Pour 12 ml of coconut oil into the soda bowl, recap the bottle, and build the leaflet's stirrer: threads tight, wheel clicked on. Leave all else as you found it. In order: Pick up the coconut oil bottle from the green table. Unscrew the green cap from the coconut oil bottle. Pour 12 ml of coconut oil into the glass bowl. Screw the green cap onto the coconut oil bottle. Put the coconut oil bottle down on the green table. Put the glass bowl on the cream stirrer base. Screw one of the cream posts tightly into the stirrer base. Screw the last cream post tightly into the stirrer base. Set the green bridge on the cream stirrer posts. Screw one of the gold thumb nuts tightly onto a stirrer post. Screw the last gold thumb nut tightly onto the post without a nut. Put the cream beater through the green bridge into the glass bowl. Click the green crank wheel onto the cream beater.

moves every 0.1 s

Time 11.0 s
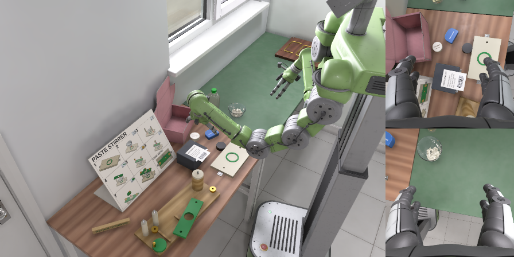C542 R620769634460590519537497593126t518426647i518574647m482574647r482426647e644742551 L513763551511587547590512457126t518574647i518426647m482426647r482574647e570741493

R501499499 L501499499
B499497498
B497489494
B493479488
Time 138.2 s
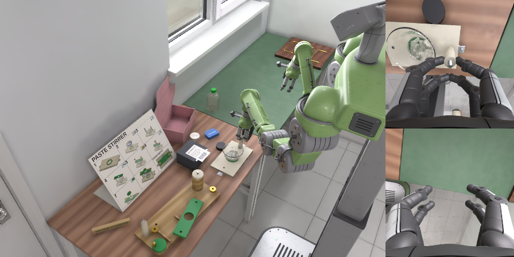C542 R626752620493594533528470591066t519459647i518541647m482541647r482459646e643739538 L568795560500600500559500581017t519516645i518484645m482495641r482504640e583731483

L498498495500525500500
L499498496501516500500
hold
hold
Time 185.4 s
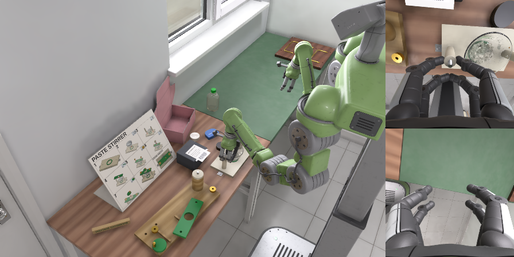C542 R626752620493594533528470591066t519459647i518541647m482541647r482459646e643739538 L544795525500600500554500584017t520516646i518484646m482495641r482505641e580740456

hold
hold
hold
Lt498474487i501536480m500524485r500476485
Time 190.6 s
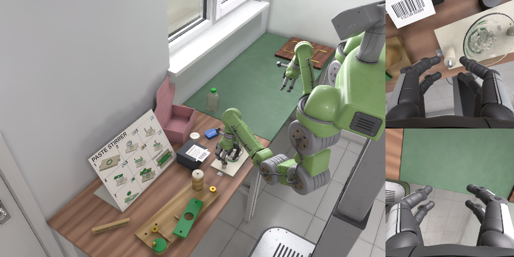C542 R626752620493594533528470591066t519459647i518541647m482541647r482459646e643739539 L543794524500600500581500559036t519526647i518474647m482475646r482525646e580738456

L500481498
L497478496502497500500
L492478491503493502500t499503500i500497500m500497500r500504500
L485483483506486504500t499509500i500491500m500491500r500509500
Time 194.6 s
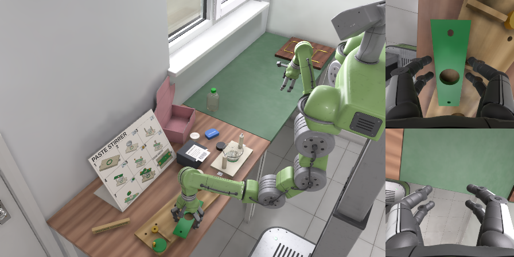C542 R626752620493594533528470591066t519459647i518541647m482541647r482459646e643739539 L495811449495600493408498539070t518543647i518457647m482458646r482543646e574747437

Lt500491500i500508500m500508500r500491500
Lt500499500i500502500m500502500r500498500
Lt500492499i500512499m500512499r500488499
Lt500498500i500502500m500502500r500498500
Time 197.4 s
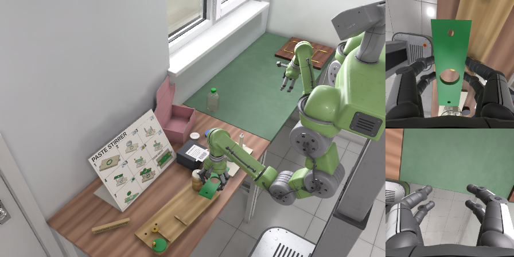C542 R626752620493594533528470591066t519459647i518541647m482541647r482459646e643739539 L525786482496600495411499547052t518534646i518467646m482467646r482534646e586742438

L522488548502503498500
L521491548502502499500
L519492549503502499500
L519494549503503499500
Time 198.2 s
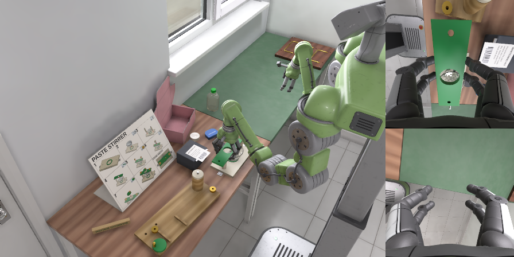C542 R626752620493594533528470591066t519459647i518541647m482541647r482459646e643739539 L540781520498600499415499553051t518534646i518467646m482467646r482534646e578740458

L519506545502503499500
L518506537
L515506527501502499500
L511504516
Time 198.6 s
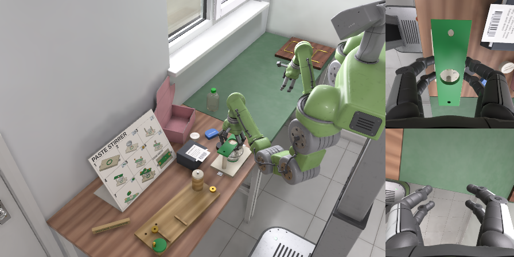C542 R626752621493594533528470591066t519459647i518541647m482541647r482459646e643739538 L548784538499600499417500556051t518534646i518467646m482467646r482534646e577738469

L506503508
L503501503
hold
hold
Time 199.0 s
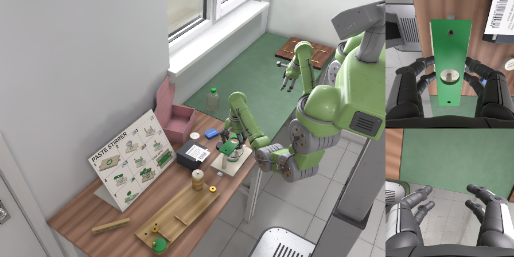C542 R626752620493594533528470591066t519459647i518541647m482541647r482459646e643739538 L550785541499600500417500556051t518534646i518467646m482467646r482534646e578738470

hold
L500500498
L500502498501500500500
L500504498
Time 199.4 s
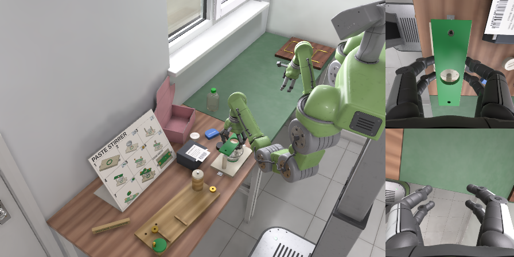C542 R626752620493594533528470591066t519459647i518541647m482541647r482459646e643739538 L550786541499600500417499556051t518534646i518467646m482467646r482534646e578738470

L500506498
L500508498
L500509498
L500508499
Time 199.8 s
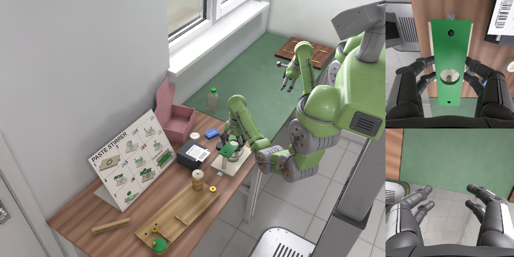C542 R626752620493594533528470591066t519459647i518541647m482541647r482459646e643739538 L550789540500600500417499556051t518534646i518467646m482467646r482534646e578740469

L500507499
L501505499
L501502499
L500500499
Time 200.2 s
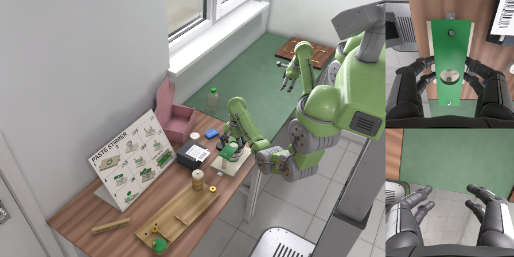C542 R626752620493594533528470591066t519459647i518541647m482541647r482459646e643739538 L550792541500600500417499556051t518534646i518467646m482467646r482534646e578740469

hold
L500499498
hold
Lt500481496i500528492m500528492r500471492
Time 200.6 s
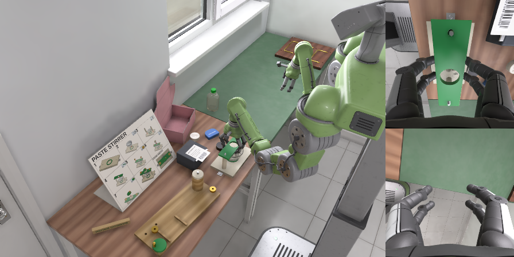C542 R626752620493594533528470591066t519459647i518541647m482541647r482459646e643739538 L550792541500600501417499556051t518534646i518467646m482467646r482534646e578740469

Lt500494499i500510498m500510498r500490498
Lt500501500i500499500m500499500r500501500
Lt500501500i500499500m500499500r500501500
Lt500501500i500498500m500498500r500501500
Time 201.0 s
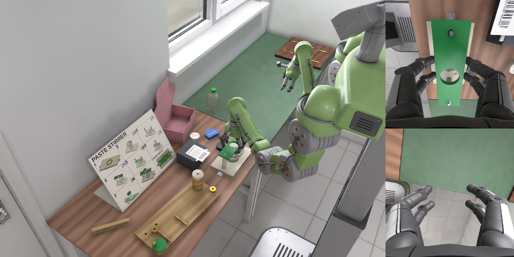C542 R626752620493594533528470591066t519459647i518541647m482541647r482459646e643739538 L550792541500600501417499556056t518536646i518464647m482465647r482536646e578740469

L500500499t500502500i500498500m500498500r500502500
Lt500505500i500494500m500494500r500505500
Lt500506500i500494500m500494500r500506500
Lt500504500r500504500
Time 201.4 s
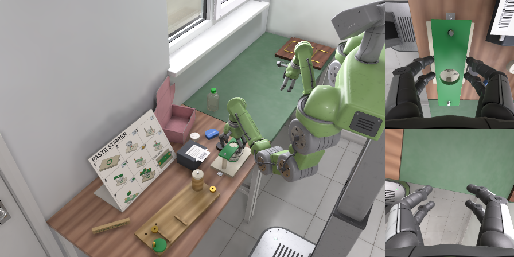C542 R626752620493594533528470591066t519459647i518541647m482541647r482459646e643739538 L550792541500600501417499556064t518540646i518460647m482460647r482540646e578740469

Li500498500m500498500
hold
hold
L501496498
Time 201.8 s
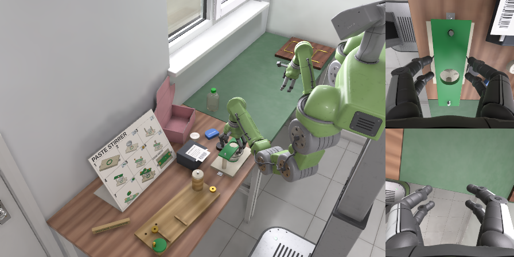C542 R626752620493594533528470591066t519459647i518541647m482541647r482459646e643739538 L550792541500600501417499556068t518542646i518458647m482458647r482542646e578740469

L501492498
L500485497501498500500
L499479494503495500500t500497500i500503500m500503500r500497500
L498477485507488501500t500491500i500508500m500508500r500492500
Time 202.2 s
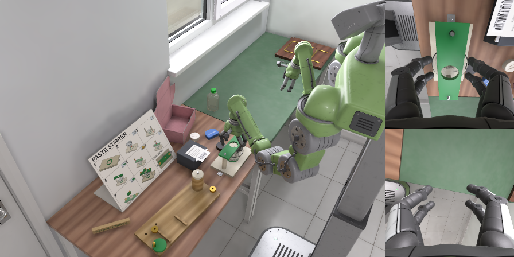C542 R626752620493594533528470591066t519459647i518541647m482541647r482459646e643739538 L550788540500600502416499555068t518542646i518458647m482458647r482542646e578740468

L496478476510480503500t500488500i500512500m500512500r500488500
L493485465514470503500t500497500i500504500m500504500r500496500
L489492458516463502500t500490498i500516497m500516497r500484497
L485503454515459500500t500497500i500503500m500503500r500497500
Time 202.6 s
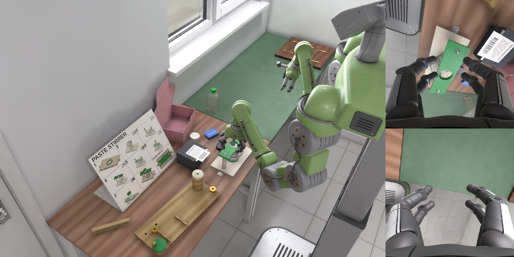C542 R626752620493594533528470591066t519459647i518541647m482541647r482459646e643739538 L546780528492598519402488516049t518533646i518468646m482468646r482532646e583747451

L481509455512457498500t500493499i500509498m500509498r500491498
L478516457509457495500t500485497i500519495m500520495r500481495
L476519460506456493500t500501501i500498501m500498501r500502501
L475522463502457491500
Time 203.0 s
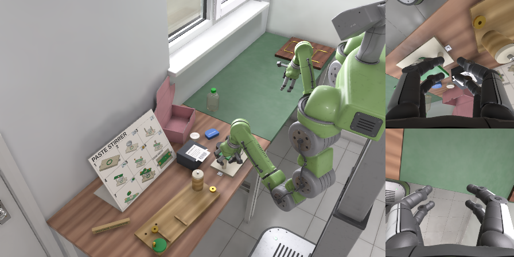C542 R626752620493594533528470591066t519459647i518541647m482541647r482459646e643739539 L539785512484595526407494463023t518521644i518482643m482482644r482518643e590751436

L474523465499458489500
L473524468495459488500
L473524472492460486500
L476521478491466487500
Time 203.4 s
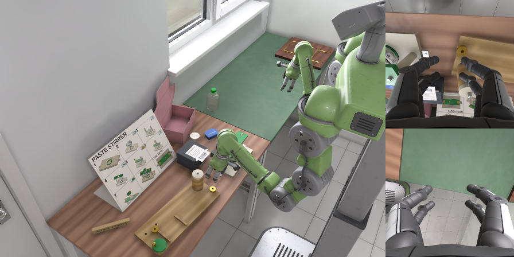C542 R626752620493594533528470591066t519459647i518541647m482541647r482459646e643739539 L526796497489599511450504413041t518529647i518471647m482472647r482528646e587752438

L480516483492473489500
L487510489494483493500
L493505493496490496500
L498502496
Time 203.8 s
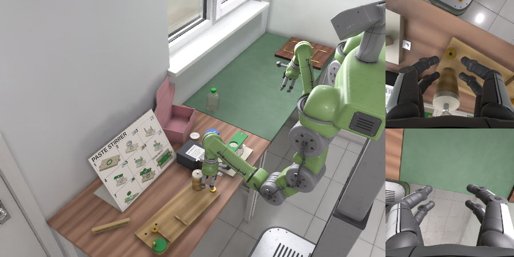C542 R626752620493594533528470591066t519459647i518541647m482541647r482459646e643739539 L520801493499600501476501403042t518529647i518471647m482471647r482529646e579751443

hold
L501500499500500500500
hold
hold
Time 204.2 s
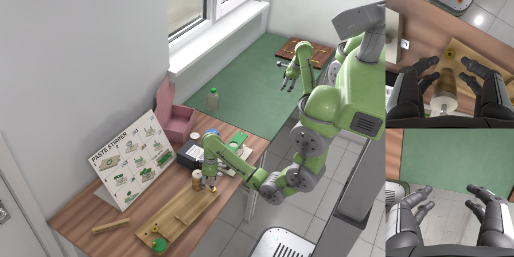C542 R626752620493594533528470591066t519459647i518541647m482541647r482459646e643739539 L520801492500600500478500402042t518529647i518471647m482471647r482529646e579751444

hold
hold
L500503499
L500507499500499500500
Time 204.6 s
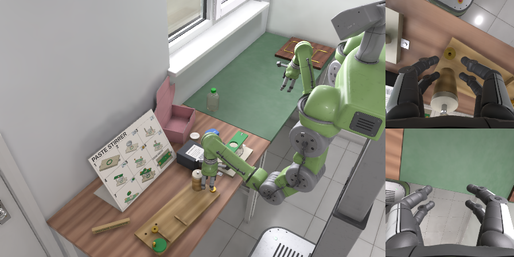C542 R626752620493594533528470591066t519459647i518541647m482541647r482459646e643739539 L520801492500600500478500402042t518529647i518471647m482471647r482529646e579751444

L500513499
L501517499500498500500
L501518499
L501516499
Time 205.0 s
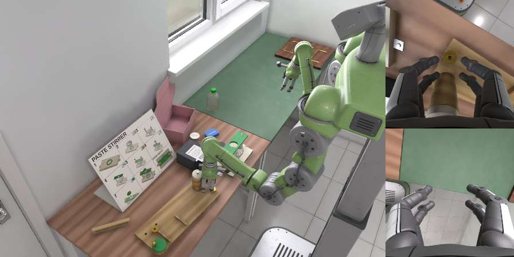C542 R626752620493594533528470591066t519459647i518541647m482541647r482459646e643739539 L520807492500600500480500402042t518529647i518471647m482471647r482529646e579752443

L500511499
L500506499
L500502499
hold
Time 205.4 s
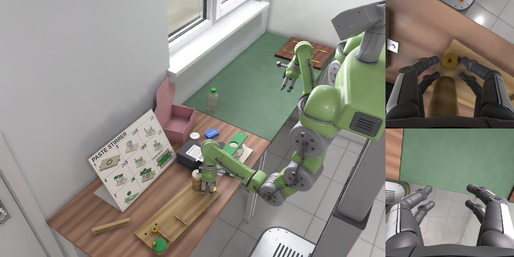C542 R626752620493594533528470591066t519459647i518541647m482541647r482459646e643739539 L520812492500600500480500402042t518529647i518471647m482471647r482529646e579752443

hold
Lt500497500i500503500m500503500r500497500
Lt500491500i500508500m500509500r500492500
Lt500498500i500502500m500502500r500498500
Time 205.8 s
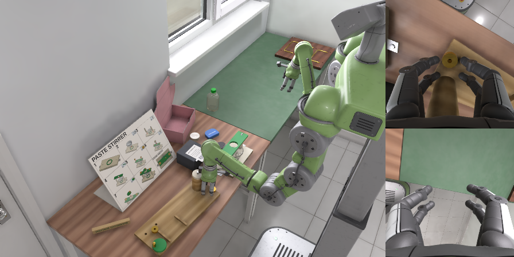C542 R626752620493594533528470591066t519459647i518541647m482541647r482459646e643739539 L520812492500600500480500402036t518526647i518474647m482474647r482526647e579752443

Lt500494498i500509498m500509498r500491498
Lt500496500i500503500m500503500r500497500
Li500505500m500505500r500496500
Lt500500501i500500501m500503501r500497501
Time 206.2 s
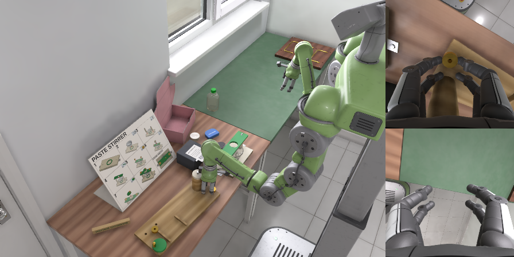C542 R626752620493594533528470591066t519459647i518541647m482541647r482459646e643739539 L520812492500600500480500402026t518521647i518479646m482480646r482521646e580752443

L501500499t500498499i500505499m500504499r500496499
Lt500493497i500512496m500510496r500489496
Lt500487495i500519492m500517493r500483493
Lt500487495i500519493
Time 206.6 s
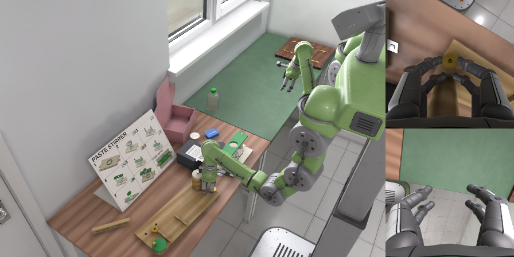C542 R626752620493594533528470591066t519459647i518541647m482541647r482459646e643739539 L520812492500600500480500402023t518520646i518481646m482489643r482511643e580752443

Lt500486495i500520493m500511496r500489496
Lt500485495r500494498
hold
Lt500486495
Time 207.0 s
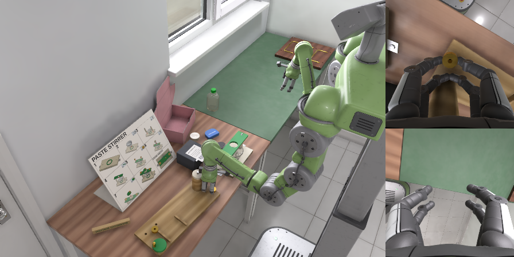C542 R626752620493594533528470591066t519459647i518541647m482541647r482459646e643739539 L520812492500600500480500402022t518519646i518481646m482494642r482506642e580752443

L500499499t500487495i500519493m500505498r500496498
L500497499t500489496i500517494m500503499r500497499
L500493500i500516494m500502499r500498499
L502487501501499501500t500490497i500515495m500501500r500499500
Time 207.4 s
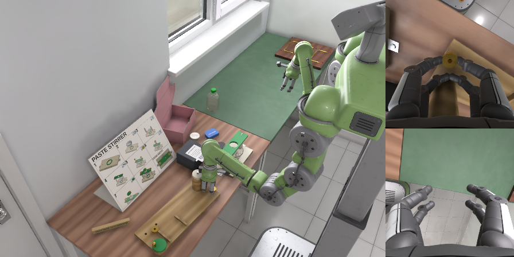C542 R626752620493594533528470591066t519459647i518541647m482541647r482459646e643739539 L520811492500600500480500402023t518519646i518481646m482494642r482507642e580752443

L504481503502498502500
L507474509505496505500i500514495m500501500r500499500
L511468517509493507500t500491497i500513496r500499500
L518466525512490509500i500512496m500499500r500501500
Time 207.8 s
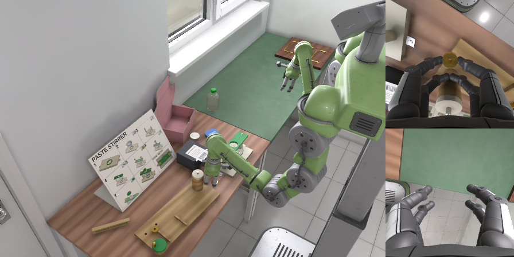C542 R626752620493594533528470591066t519459647i518541647m482541647r482459646e643739539 L523801496494600507486506401023t518519647i518481646m482493643r482507643e583752441

L522465531515488509500t500492498i500511497m500498501r500502501
L526467535515487506500t500493498i500510497r500503501
L528470537514487502500m500498501
L529474539512488498500t500494498i500509497m500498501r500502501
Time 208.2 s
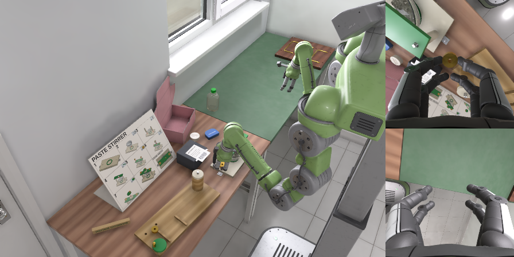C542 R626752620493594533528470591066t519459647i518541647m482541647r482459646e643739539 L531789509482596522500522403023t518520647i518480647m482492643r482509643e588752438

L530478541509488495500i500508498m500497501r500502501
L531484543506488493500t500495498r500502501
L531489545503487491500i500507498r500502501
L530494546499487490500m500498500
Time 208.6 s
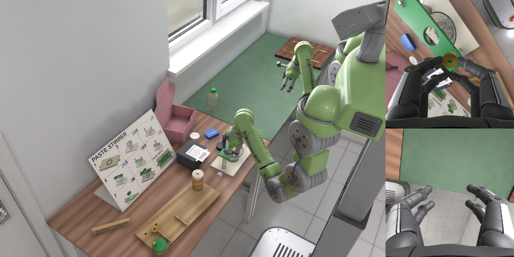C542 R626752620493594533528470591066t519459647i518541647m482541647r482459646e643739539 L545780529485595529522532408024t518520647i518480647m482489644r482511644e585751447

L528498548495487489500t500494498i500509497m500500499r500500499
L526503550490487489500t500492497i500511496m500503498r500497498
L523505549487487490500t500491497i500513495m500505498r500496498
L518504543487489492500t500489496i500515495m500507498r500494498
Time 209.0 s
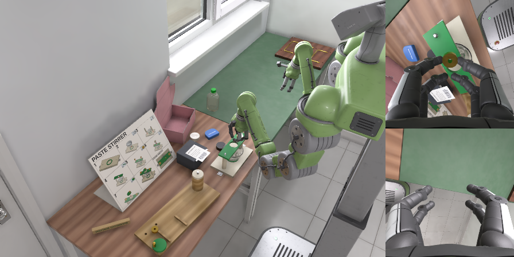C542 R626752620493594534528470591066t519459647i518541647m482541647r482459646e643739539 L555781547493598517541518410023t518520647i518480647m482490643r482510643e581743470

L513503533488492494500t500488496i500517494m500507498r500493498
L508502520492495496500m500504498r500495498
L505500510496497498500t500489496i500515494m500502499r500498499
Lt500491497i500513496m500499500r500501500
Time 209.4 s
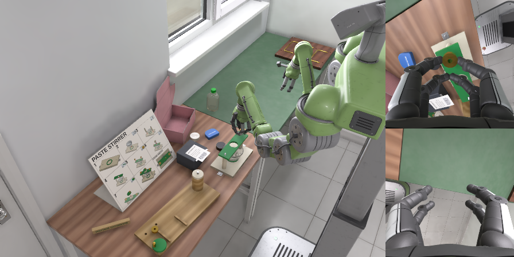C542 R626753621493594533528470591066t519459647i518541647m482541647r482459646e643739538 L560783559499600501551501414023t518519646i518481646m482494642r482507642e579734485

L500499500t500492497i500511496m500498501r500502501
Lt500493498i500511497m500498501r500502501
L500499499500500500500m500498501
hold
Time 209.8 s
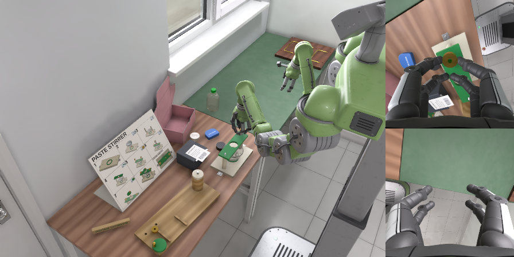C542 R626752620493594533528470591066t519459647i518541647m482541647r482459646e643739538 L561783560500600500551500414023t518519647i518480647m482492643r482509643e579734486

hold
L500500498500498500500i500509497m500499501r500502501
L500501497500496500500t500493498m500498501
L500502497500492500500t500494498
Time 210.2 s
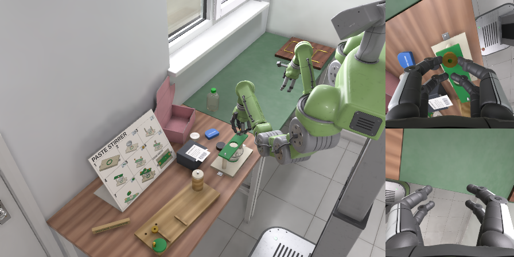C542 R626752620493594533528470591066t519459647i518541647m482541647r482459646e643739538 L561783560500600500554500416023t518520647i518480647m482490644r482510644e579734486

L501502497500490500500i500508497r500502500
L501503498500490500500m500498500
L501505498500493500500
L500506498500496500500t500493498i500509497m500501500r500499500
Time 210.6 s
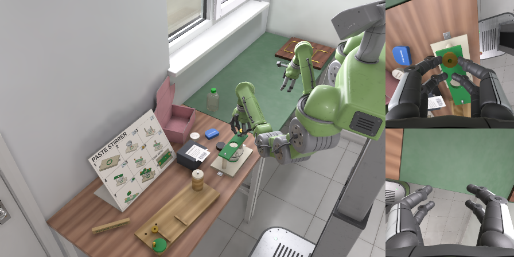C542 R626752620493594533528470591066t519459647i518541647m482541647r482459646e643739538 L561785559500600499563500423024t518520647i518480647m482489644r482512644e579734485

L500505498t500491497i500512496m500504499r500496499
L500503498t500490496i500514495m500506498r500494498
L500502498m500504498r500496498
Lt500492497i500512496m500501499r500499499
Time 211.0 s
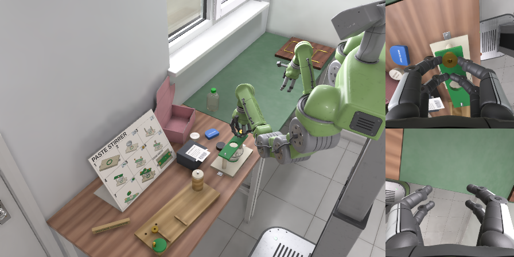C542 R626752620493594533528470591066t519459647i518541647m482541647r482459646e643739538 L561787559500600499565500424023t518519646i518480646m482493643r482507643e579735485

Lt500493498i500511497m500498501r500502501
Li500512496m500499500r500501500
Lt500491497i500513496m500501500r500499500
L500500499500503500500t500489496i500516494m500504498r500496498
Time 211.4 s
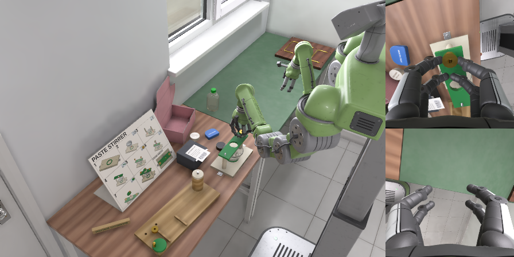C542 R626752620493594533528470591066t519459647i518541647m482541647r482459646e643739538 L561787559500600500565500424023t518519647i518480646m482492643r482509643e579735485

L499501502500523500500t500484494i500523491m500510495r500490495
L497501505500545500500t500484493m500510495r500490495
L497500507500558500500t500483493i500524490m500511495r500490495
L499500508500562500500m500510496r500490496
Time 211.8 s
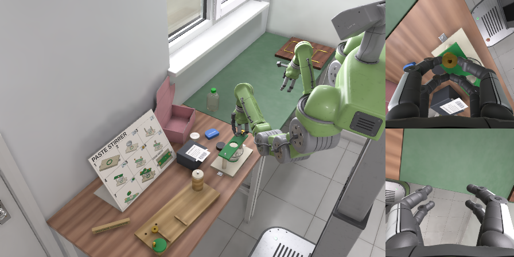C542 R626752620493594533528470591066t519459647i518541647m482541647r482459646e643739538 L560787561500600500529500404022t518519646i518481646m482494642r482506642e579733487

L502500509501563500500
L504500508501563500500
L506500507501563500500
L508500506501563501500
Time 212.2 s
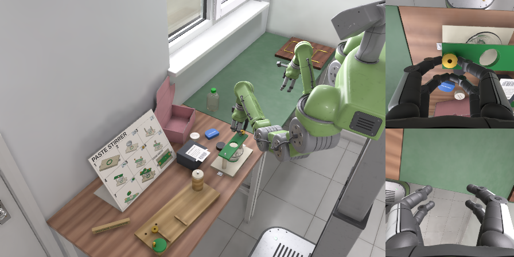C542 R626752620493594533528470591066t519459647i518541647m482541647r482459646e643739538 L561787565500600500436500424022t518519646i518481646m482495642r482506642e579730490

L509500504500563501500t500484494i500523491m500508496r500492496
L510500502500563500500
L510500500500563500500t500485495i500522492r500493497
L511500497501563500500
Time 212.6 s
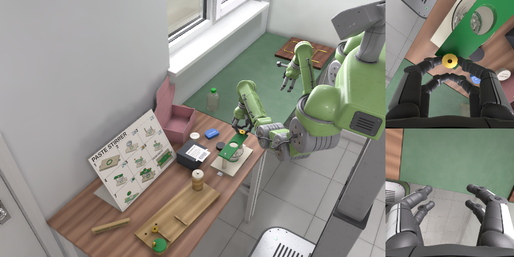C542 R626752620493594533528470591066t519459647i518541647m482541647r482459646e643739538 L564787567500600500400500503022t519519646i518481646m482494642r482506642e580728491

L510500495501563500500i500521492m500507497
L509500493500563500500t500486495i500520493m500506498r500494498
L507500491500563500500t500487495i500518493m500504498r500495498
L506501490500563500500i500517494m500503498r500497498
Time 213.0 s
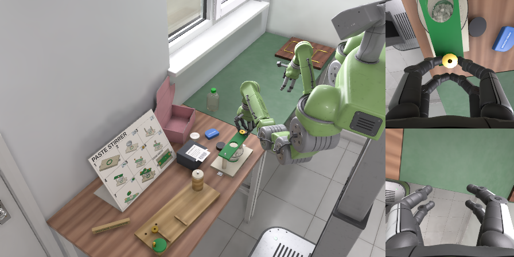C542 R626752620493594533528470591066t519459647i518541647m482541647r482459646e643739538 L568787565501600500440500580022t519519647i518481646m482494643r482506643e582729489

L504501489500563500500t500489496i500516495m500503499r500498499
L502500488500563500500m500502499
L499500488500563500500m500503499
L497500488500563500500r500497499
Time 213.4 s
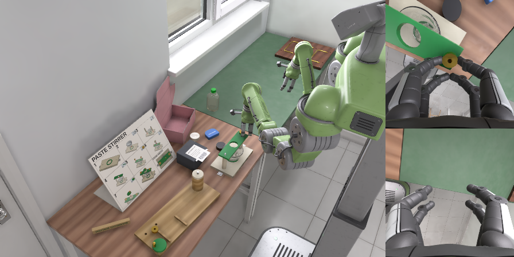C542 R626752620493594533528470591066t519459647i518541647m482541647r482459646e643739538 L569787561500600500524500597022t519519646i518480647m482494643r482507643e583729485

L494500489500563500500
L493501491500563500500
L491501493500563500500
L490500494500563500500
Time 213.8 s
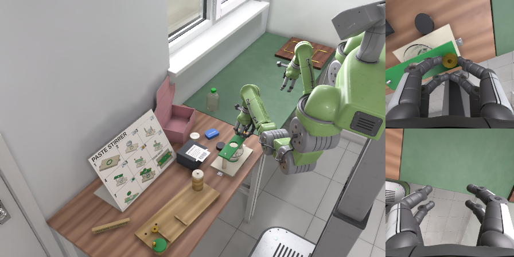C542 R626752620493594533528470591066t519459647i518541647m482541647r482459646e643739538 L567787558500600500585500552022t519519646i518480647m482494643r482507643e582728482

L490500497500561500500
L491501499500556500500i500515495m500502499r500498499
L494500499500536500500
hold
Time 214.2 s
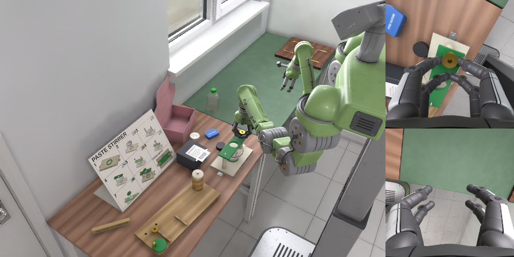C542 R626752620493594533528470591066t519459647i518541647m482541647r482459646e643739538 L563787558500600500595500470023t519519646i518480647m482494643r482507643e581726482

hold
hold
Lt500495499i500508498m500501500r500499500
Lt500501500i500501500m500501500r500499500
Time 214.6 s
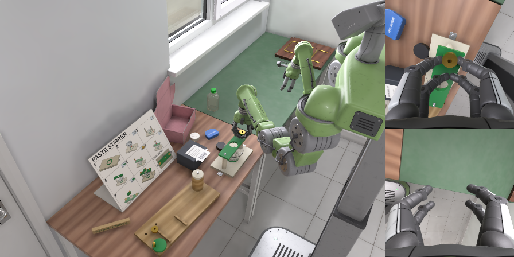C542 R626752620493594533528470591066t519459647i518541647m482541647r482459646e643739538 L563787558500600500595500468023t519519646i518480647m482493643r482507643e580726482

Li500499500m500499500r500501500
Lt500501500i500498500m500498500r500502500
Lt500502500i500498500m500497500r500503500
Lt500503500i500497500m500497500r500503500
